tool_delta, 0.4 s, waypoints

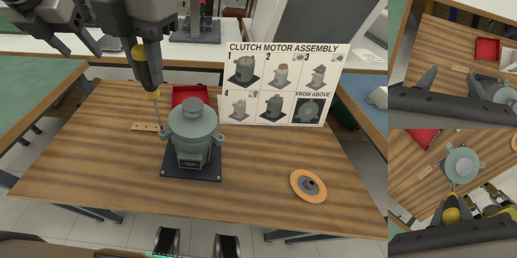R -81 152 248, 0 100 0, 89 0 -46, 29. L -274 171 382, 3 91 41, 100 0 -7, 70. Base. Head 6 51. Camera 489, 0 78 63, 100 0 0

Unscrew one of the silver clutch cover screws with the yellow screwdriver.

R499501502500500594472 L500500500 B500500500
